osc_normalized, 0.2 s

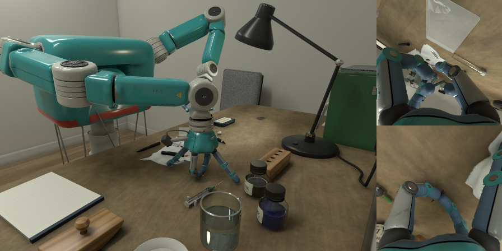R 586 -60 -1, -1 0 -100, -22 97 0, 1, tips 0 -7 111, 95 0 110, 0 8 111, -96 0 109. L 359 191 65, 21 -64 -74, -22 71 -67, 6, tips 0 0 123, 20 0 91, 0 -19 91, -19 0 91. Camera 930 -500 315, -63 72 -31, 75 66 -1

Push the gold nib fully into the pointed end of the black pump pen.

[0.000, 0.000, 0.000, 0.000, 0.000, 0.000, 1.00, 0.000, -0.003, -0.012, -0.013, 0.000, 0.006, 0.000, -0.004, -0.014, 0.005, 0.000, 0.008, 0.000, 0.000, 0.000, 0.000, 0.000, 0.000, 0.90, 0.000, 0.000, 0.000, 0.000, 0.000, 0.000, 0.000, 0.000, 0.000, 0.000, 0.000, 0.000]
